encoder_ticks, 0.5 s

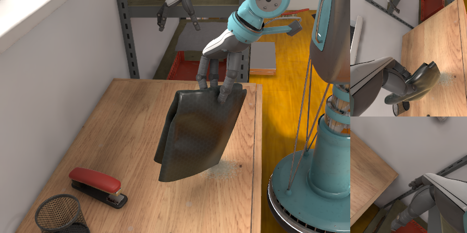R joints 87 5 -80 83 42 -88 75, 566 42 962, 0 0 -100, 100 0 0, 96, tips 15 -12 123, 21 106 124, 4 106 125. L joints 15 131 -33 120 -62 20 140, 401 489 1009, 10 41 -91, -78 60 18, 8, tips 15 -32 125, 22 -55 126, 4 -55 126. Torso joints 282. Camera 333 1090 1411, 20 -78 -60, -98 -20 -8
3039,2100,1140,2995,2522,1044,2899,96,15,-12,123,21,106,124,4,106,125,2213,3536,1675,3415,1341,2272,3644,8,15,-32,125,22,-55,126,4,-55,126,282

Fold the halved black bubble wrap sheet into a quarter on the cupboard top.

3039,2100,1139,2994,2522,1044,2899,96,15,-12,123,21,106,124,4,106,125,2176,3497,1765,3376,1302,2408,3470,0,16,-37,124,21,-50,124,4,-54,124,282
